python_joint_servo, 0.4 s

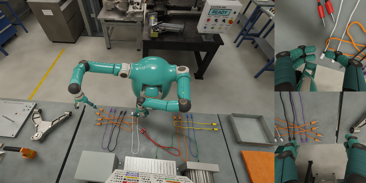R joints 7 102 20 100 -75 104 -74, 343 -503 1083, -1 0 -100, 0 -100 0, 126, tips 0 -75 146, 12 74 147, -12 74 147. L joints 108 21 -90 109 -89 74 37, 295 -78 899, 2 1 -100, 29 -96 -1, 21, tips 0 20 130, 12 -18 130, -12 -18 130. Torso joints 473. Base. Camera 825 -68 1972, -60 -5 -80, -8 100 0
right.servo_j([0.120, 1.779, 0.355, 1.747, -1.316, 1.815, -1.286])
right.gripper.move(0.126)
right.move_thumb(0.000, -0.075, 0.146)
right.move_index(0.012, 0.074, 0.147)
right.move_middle(-0.012, 0.074, 0.147)
left.servo_j([1.880, 0.362, -1.564, 1.907, -1.559, 1.283, 0.648])
left.gripper.move(0.021)
left.move_thumb(0.000, 0.020, 0.130)
left.move_index(0.012, -0.018, 0.130)
left.move_middle(-0.012, -0.018, 0.130)
torso.move(0.473)
base.move(0.000, 0.000, 0.000)

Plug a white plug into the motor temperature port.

right.servo_j([0.121, 1.781, 0.354, 1.747, -1.315, 1.813, -1.285])
left.servo_j([1.849, 0.219, -1.621, 1.956, -1.687, 1.242, 0.504])
left.move_thumb(0.000, 0.019, 0.129)
left.move_index(0.012, -0.019, 0.130)
